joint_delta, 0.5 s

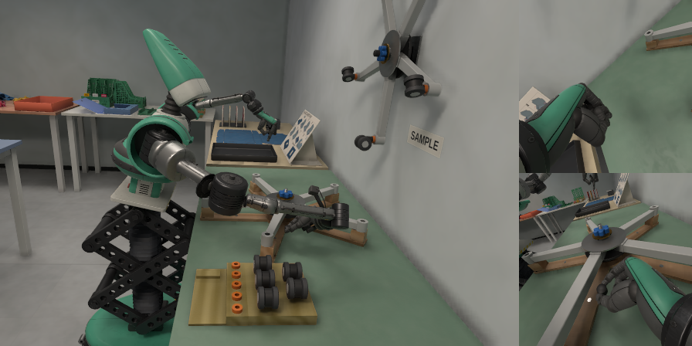R joints 84 46 -80 53 137 -99 -46, 498 -245 52, -71 26 -65, 34 94 0, 9, tips 16 29 125, 16 61 126, 7 44 66, -10 41 59, -21 41 54. L joints 88 95 -59 116 89 -69 17, 482 398 206, 0 0 -100, -99 10 0, 0, tips 21 -44 80, 18 -48 125, 6 -44 74, -10 -40 66, -22 -39 60. Torso joints 171. Base. Camera 280 -1312 590, 9 95 -31, 100 -8 6

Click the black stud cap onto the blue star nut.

R508501494501505499502491t500506499i500495499m500500500r500501499l501499500 Lt499499500i500500500m501500500r500500500l500501500 B500500500
